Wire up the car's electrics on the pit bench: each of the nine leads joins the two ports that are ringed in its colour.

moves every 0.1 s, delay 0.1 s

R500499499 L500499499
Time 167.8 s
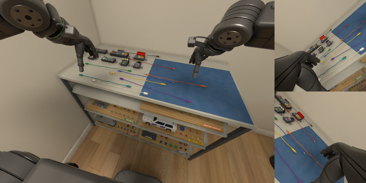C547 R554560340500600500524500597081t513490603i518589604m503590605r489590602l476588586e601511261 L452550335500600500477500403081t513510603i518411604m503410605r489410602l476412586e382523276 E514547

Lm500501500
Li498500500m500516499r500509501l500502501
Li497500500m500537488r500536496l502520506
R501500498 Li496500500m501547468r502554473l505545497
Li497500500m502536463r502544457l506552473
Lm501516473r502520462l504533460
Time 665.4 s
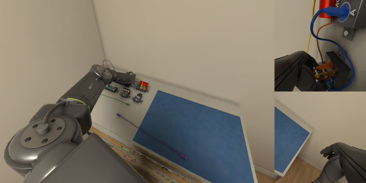C546 R624577225500600500559500581081t513490603i518589604m503590605r489590602l476588586e588563142 L470645426437571532455500411000t514472590i516454591m505464560r492466553l482467548e453570339 E537546

Lt501490496i502509495m500500497r500500498
Lt501490495i502510494r500500498l501500498
Lt501489495m500500497r500500498l500500498
Lr500500498
Lt501488494i502511493m500500497r500500498l500500498
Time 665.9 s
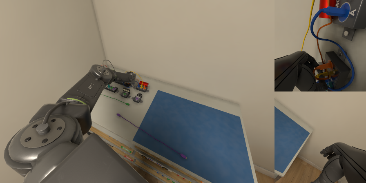C546 R624577225500600500559500581081t513490603i518589604m503590605r489590602l476588586e588563142 L470645426437571532455500411000t515471590i516454592m505464556r492466550l482467545e453570339 E537546

L498498499t502485492i503514491r500499498
L499495499t502486492m500499498l500499498
L499491499t501489495i502511494
L499488499t502487493i503513492m500499499r500499499
L499487499t501484491i503515490l500499499
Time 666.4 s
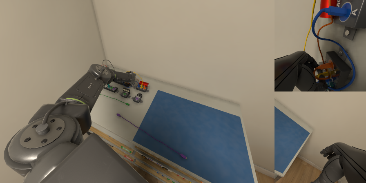C546 R624577225500600500559500581081t513490603i518589604m503590605r489590602l476588586e588563141 L470643425437571532455500411000t515471591i516454593m505463553r492465548l482466543e451569339 E537546

L500486498t502482489i504517487
L500488498t501480487i504518486r499499499
Lt502478485i505520484
L500498499t502482489i504517488
Lt501487493i503513492m500499499r500499499l500499500
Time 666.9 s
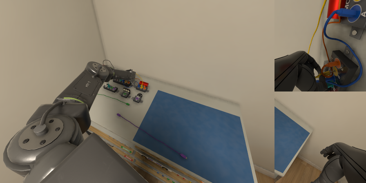C546 R624577225500600500559500581081t513490603i518589604m503590605r489590602l476588586e588563142 L470640426437571532455500411000t515471591i516455593m505462553r491464547l482465542e450567340 E537546

Lt501488494i503511493
hold
hold
hold
L501494498t500489494i502510493m500501501
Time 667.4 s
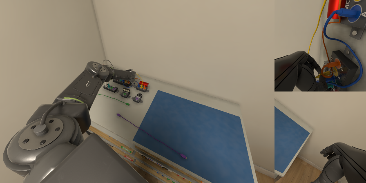C546 R624577225500600500559500581081t513490603i518589604m503590605r489590602l476588586e588563142 L470640426437571532455500411000t515471591i515455593m505461552r491463546l481464542e450567340 E537546

L502489498t500490494i502510494
L502485498t501490495i502509494
L500484497t501491495e496487502
L499483497i501509495
L499484497i501508495
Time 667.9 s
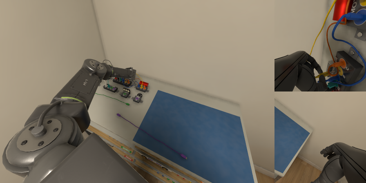C546 R624577225500600500559500581081t513490603i518589604m503590605r489590602l476588586e588563142 L471634425437571532455501411000t515471591i516455593m505462553r491463546l481464542e448563340 E537546

L499488498t501491496
L499494499
hold
Lt501492496
hold
Lt501491495
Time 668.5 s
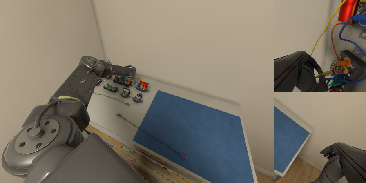C546 R624577225500600500559500581081t513490603i518589604m503590605r489590602l476588586e588563142 L471632425437571532455500411000t515471591i516455593m505462553r491463546l481464542e447561340 E537546

L497499501
L493500504i502509495
L490502507
L489505507
L492508505
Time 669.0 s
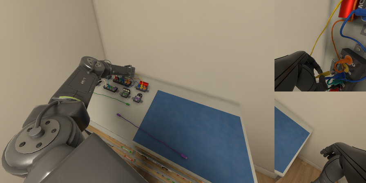C546 R624577225500600500559500581081t513490603i518589604m503590605r489590602l476588586e588563142 L468633427437571532455500411000t515471591i516455593m505462553r491463546l481464542e447562340 E537546

L495512502
L499514500
L500513499
L500511499
L500506499
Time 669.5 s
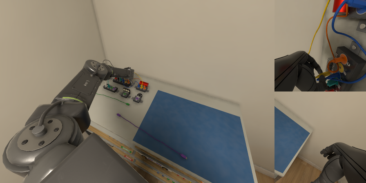C546 R624577225500600500559500581081t513490603i518589604m503590605r489590602l476588586e588563142 L467638428437571532455500411000t515471591i516455593m505462553r491463546l481464542e449566340 E537546

hold
hold
hold
L502500496
L505502494t501492496i501508495
L507502493i501507496
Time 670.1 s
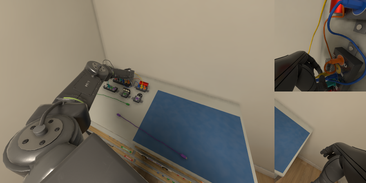C546 R624577225500600500559500581081t513490603i518589604m503590605r489590602l476588586e588563142 L469639427437571532455500411000t515471591i515455593m505462553r491463546l481464542e450566340 E537546

L506503494t501493497
L503502497
L499503501
L497502503
L497502504
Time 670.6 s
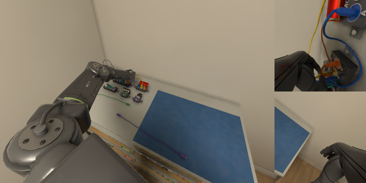C546 R624577225500600500559500581081t513490603i518589604m503590605r489590602l476588586e588563142 L469641426437571532455500411000t515471591i515455593m505462553r491463546l481464542e451568340 E537546

L498502502
L500503499
hold
hold
L501501497t502492496i502508495
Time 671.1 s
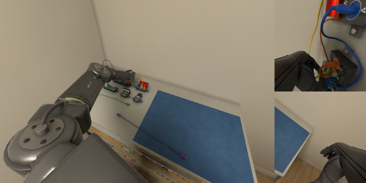C546 R624577225500600500559500581081t513490603i518589604m503590605r489590602l476588586e588563142 L469641427437571532455500411000t515471591i515455593m505462553r491463546l481464542e452568340 E537546

L502501496t502491496
L502501496t502490495i502509494
Lt500489494i500510493
Lt501489494
Lt501491495i502509494
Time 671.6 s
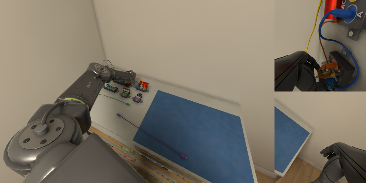C546 R624577225500600500559500581081t513490603i518589604m503590605r489590602l476588586e588563142 L470642426437571532455500411000t514471591i516454593m505462553r491463546l481464542e451568340 E537546

Lt501492496i501509495
Li501508495
Lt501494497i501506497r500500501l501501501
Lt501492496i501508495m500500501r500501502
Lt501489494i502511493r500501501
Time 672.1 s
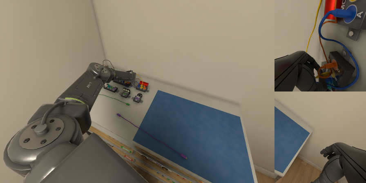C546 R624577225500600500559500581081t513490603i518589604m503590605r489590602l476588586e588563142 L470642426437571532455500411000t514471591i515454593m505463553r491464548l482465543e451568339 E537546

Lt502489494
Lm500500499
L500501499500500501500t502488493i502512492r500499499
L500503499501500502500t501489494i501511493
L500505498502500503500t502488494i502512492
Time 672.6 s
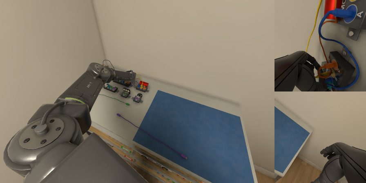C546 R624577225500600500559500581081t513490603i518589604m503590605r489590602l476588586e588563142 L470642426436570532455500411000t514471591i516454593m505463553r492464547l482465543e452569340 E537546

L499507498503500501500t502486492i503514490
L498508498503500500500t502484491i503516489
L498508498503500499500t503482489i504517487
L498507498t504481488i505519486
L498506498t505479487i505520484
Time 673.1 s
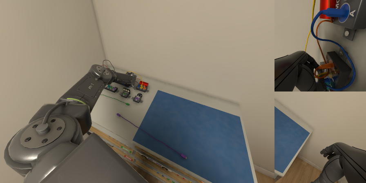C546 R624577226500600500559500581081t513490603i518589604m503590605r489590602l476588586e588563142 L470644426436568535456504411000t513471591i515454593m505463553r492464547l482465543e452571340 E537546

hold
hold
L499502499500500500500t505480487
L500499499t504485491i503514489m500500502r500501501l500500501
L504492497499500499500t503496497i501502496m500500505r500501502l501502502
L507485495498500498500t502504499i499493498m500500507r500502507l500501504e495485503
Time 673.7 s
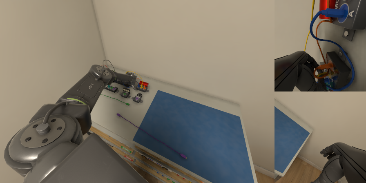C546 R624577225500600500559500581081t513490603i518589604m503590605r489590602l476588586e588563141 L471643425436569535456504410000t514470591i516453592m505463556r492465549l482466545e452570339 E537546

L508477495494500494500t502506500i499491499l500501503
L507474496492500492500t501507500i499492500
L504481498492501492500t500505500i499496500m500500502r500501502l500500501
Lm500501503r500500502l500500501
Li500501500l500500501
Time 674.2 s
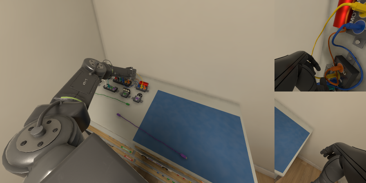C546 R624577225500600500559500581081t513490603i518589604m503590605r489590602l476588586e588563142 L473636424442576529455500411012t515478590i514445591m505463561r492466555l482467548e448563340 E537546

Lt500499500l500500501
L499499499t500498500l500500501
Ll500500501
Ll501500502
L497498500t500496500i501505500
L493497502
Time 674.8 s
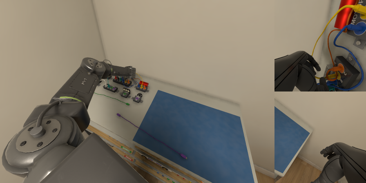C546 R624577225500600500559500581081t513490603i518589604m503590605r489590602l476588586e588563142 L473636424443577529455500411007t515475590i515448592m505464562r492466556l482467550e447563340 E537546

L490497503t500496500
L489500503i500505500
L491505503t500498500
L494509501t500498500i500505500
L497512501t500497500i501505500
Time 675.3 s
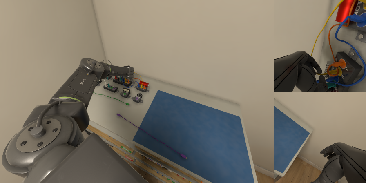C546 R624577225500600500559500581081t513490603i518589604m503590605r489590602l476588586e588563142 L470637426443577529455500411000t515471590i516454592m505464562r492466556l482467550e446564340 E537546

L498513500t500496500i501505500
L497514500t500496500i501505499
L497513500t500496500i500504499
L496515500t500498499i500503499r500500499
Lt501494497i501507496m500500498r500500497l500500498
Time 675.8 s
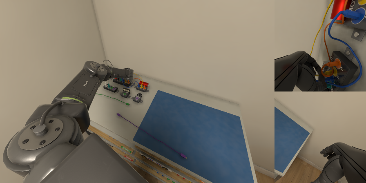C546 R624577226500600500559500581081t513490603i518589604m503590605r489590602l476588586e588563143 L469641427443577529455501411000t515469590i516457591m505464562r492466555l482467550e449567341 E537546

L497511500t501490494i502511493m500500497
Lt501489495
Lm500500497r500500498l501500498
L497510499500500501500m500500497r500500498
Lr500500498l500500498
